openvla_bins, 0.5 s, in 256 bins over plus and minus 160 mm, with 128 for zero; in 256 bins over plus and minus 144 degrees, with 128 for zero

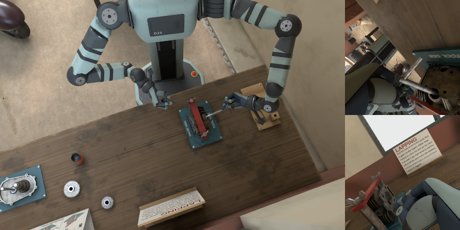R -1 -56 1315, 98 20 9, -16 94 -29, 0, tips 17 37 67, 15 40 104, 5 37 62, -8 34 55. L 216 -34 1262, -91 38 19, 13 68 -72, 0, tips 12 -52 97, 18 -35 102, 3 -24 94, -9 -37 47. Base. Camera 1335, -2 -31 -95

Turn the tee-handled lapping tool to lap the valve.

128 128 128 128 128 128 0 128 128 128 128 128 128 128 128 128 128 128 128 125 120 130 107 137 133 0 128 128 128 128 128 128 128 128 128 128 128 128 128 128 128
